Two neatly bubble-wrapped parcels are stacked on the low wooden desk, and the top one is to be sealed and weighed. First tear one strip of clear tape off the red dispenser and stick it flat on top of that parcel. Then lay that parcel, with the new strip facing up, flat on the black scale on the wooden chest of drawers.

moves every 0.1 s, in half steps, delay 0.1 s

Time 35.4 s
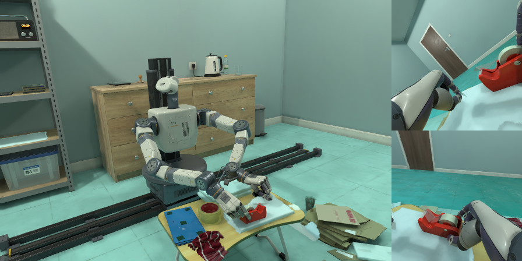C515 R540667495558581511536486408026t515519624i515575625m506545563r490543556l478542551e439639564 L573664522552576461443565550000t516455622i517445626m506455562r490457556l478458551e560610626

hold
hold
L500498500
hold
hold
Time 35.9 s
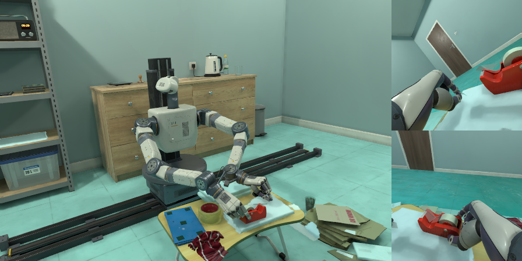C515 R540667495558581511536486408026t515519624i515575625m506545563r490543556l478542551e439639564 L573665523554574460440567544000t516455622i517445626m506455562r490457556l478458551e558612625

Rt496485499i499509500
Rt495483499i498509500
Rt495483499
Rt497486500i499509500
Rt499493500i503509500
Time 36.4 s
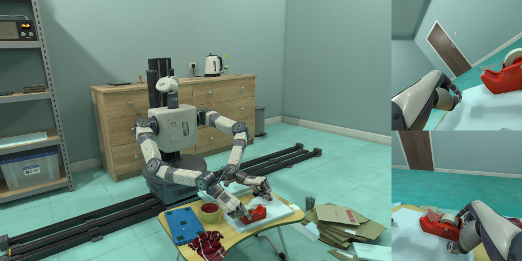C515 R540667495558581511536486408046t511503623i513583625m506545563r490543556l478542551e439639564 L573665523554574460440567544000t516455622i517445626m506455562r490457556l478458551e558612625

Rt500499501i503509500
Ri503506500
Rt500503500i504502500
Ri504501500
Ri504500500
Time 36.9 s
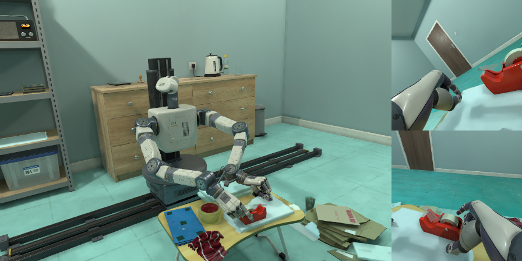C515 R540667495558581511536486408054t510501624i518593625m506545563r490543556l478542551e439639564 L573665523554574460440567545000t516455622i517445626m506455562r490457556l478458551e558612625

hold
hold
R494480498 L501500498500506500500
R488460498 L503502497500516500500
R484442496 L506500496500526500500
R486442497498498499500 L508502495500532500500
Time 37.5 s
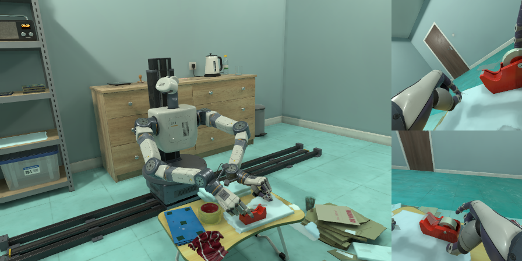C515 R539662494558581510536486408053t510501624i521593625m506545563r490543556l478542551e438638563 L573665522551574457444567548000t516455622i517445626m506455562r490457556l478458551e559612626

R501442498491498495500 L507502494500536500500e536486529
R516448498486500491500 L504504495500534500500e530484527
R536460497480500484500 L503502497499528502500
R547468495474500479500 L503502499499520502500
R553478497472500478500 L503500499
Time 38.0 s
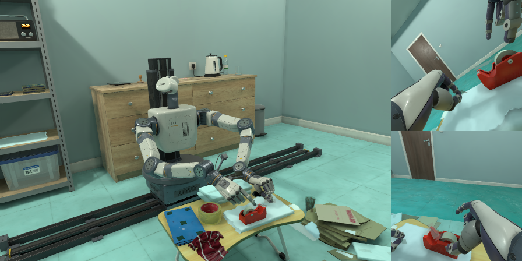C515 R541650493563578504535476410053t510501624i521593625m506545563r490543556l478542551e437636562 L574666520538574445457567561000t516455622i517445626m506455562r490457556l478458551e567609633

R555480497472500478500
R552484499475500482500
R549492502480500486500
R546502509488500491500
R543512512493500495500
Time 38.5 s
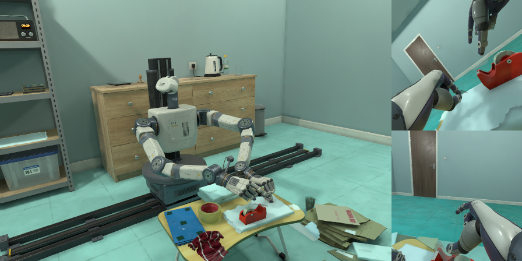C515 R555645492574566488530452418053t510501624i521593625m506545563r490543556l478542551e445637566 L574666520536574444460567563000t516455622i517445626m506455562r490457556l478458551e568609634

R537518514
R530518511
R518510509
R507504503
hold
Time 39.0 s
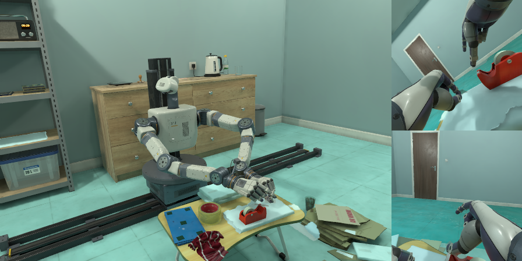C515 R563648495576564487529448419053t510501624i521593625m506545563r490543556l478542551e453636570 L574666520536574444460567563000t516455622i517445626m506455562r490457556l478458551e568609634

hold
hold
R501506498 L499504504
R503512499 L496508509
R503514499 L496510511t503491497i501510497
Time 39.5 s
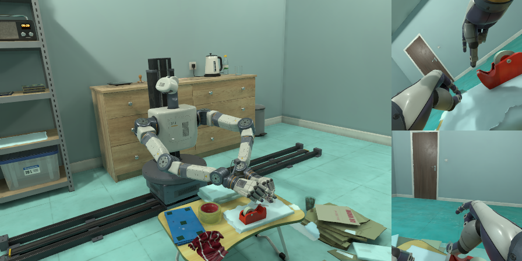C515 R563649495576564487529449419053t510501624i521593625m506545563r490543556l478542551e454635570 L574666521536574444460567563000t516455622i517445626m506455562r490457556l478458551e568609634

R503514499 L496508509
R503512499 L498504506
R503512499
R502510501
R500510500
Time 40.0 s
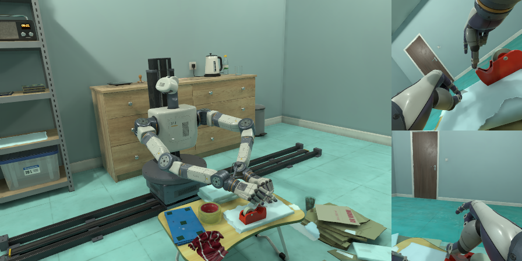C515 R564652495576564486529449419053t510501624i521593625m506545563r490543556l478542551e455635571 L573668522536574444460567563000t516455623i516445626m506455562r490457556l478458551e569610635

R500512500
R500512500t500499501
R500512500t500498501
Rt499496500
Rt498494499
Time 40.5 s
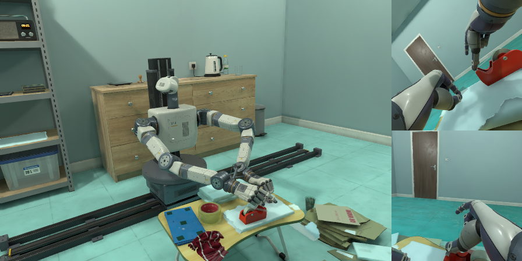C515 R564653495576564487529449419051t513503625i521593625m506545563r490543556l478542551e455635571 L573667522536574444460567563000t517455623i516445626m506455562r490457556l478458551e569610635

Rt498493498
Rt498495498
Rt498497499
Rt497498499
R500504500
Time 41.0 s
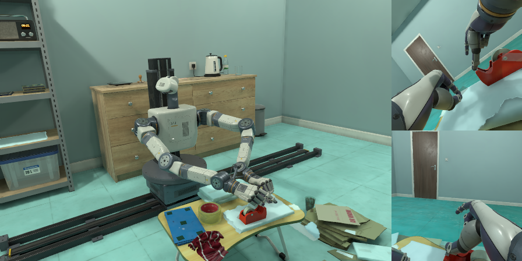C515 R564653495576564487529449419052t514502624i521593625m506545563r490543556l478542551e455635571 L573667522536574444460567563000t517455623i516445626m506455562r490457556l478458551e569610635

R500500500t496497500 Lt501491496
R500494500t496496500
R500490500t496495500
R500484500t497495499
R500478500
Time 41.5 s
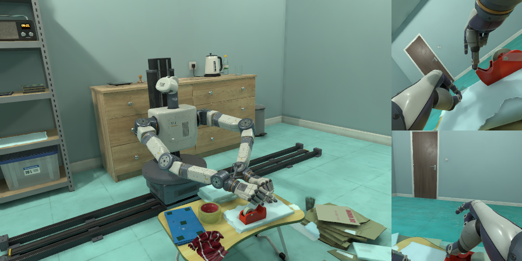C515 R564652495576564487529449419056t510499624i521593625m506545563r490543556l478542551e455635571 L573668522536574444460567563000t516455622i516445626m506455562r490457556l478458551e569610635

R500482500t500500499
R500490500t501503500
Rt501504501
hold
hold
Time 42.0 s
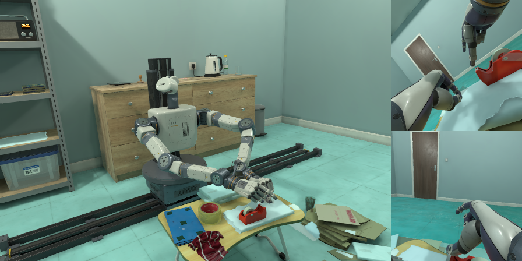C515 R564649495576564486529449419055t510500624i521593625m506545563r490543556l478542551e455635570 L573668522536574444460567563000t516455622i516445626m506455562r490457556l478458551e569610635

R487482501 L494484510
R470462506 L488466521
R449452515503498499500 L483452528501500498500e519460518
R438458528506494500500 L477454532501502496500
R421476543509490499500e404548482 L460460538502504490500
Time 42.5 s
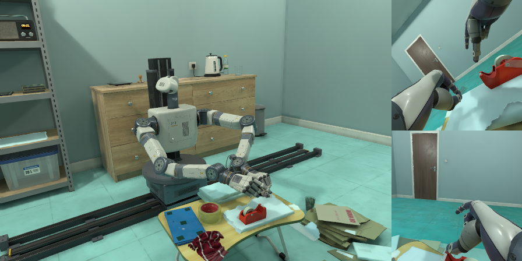C515 R557642497576564488529449419053t510501624i521593625m506545563r490543556l478542551e448639569 L571661526536574444460567563000t516455622i516445626m506455562r490457556l478458551e572606637

R412492556513488499500e392550484 L442472544502504484500
R405504562515486499500 L424484548503506475500
R404500566515484499500 L412488552503506469500
R407502565515484499500e434520498 L407494552503508469500t500491496e480484475
R408506567517484500500e393522506 L405496553504508467500e474484468
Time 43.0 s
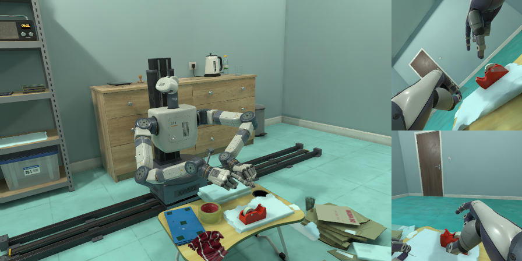C515 R535640511577564502537458417053t510501624i521593625m506545563r490543556l478542551e423650566 L554655538547568443476572565000t516455622i516445626m506455562r490457556l478458551e573600639

R419512578513484499500 L409496557503508469500e468490466
R435524586511488500500 L412504561504506472500e471502470
R468532595509492499500 L426512564503504480500e474508473
R492538593 L443522566502502490500e486530486
R507538578 L461526556e503548503
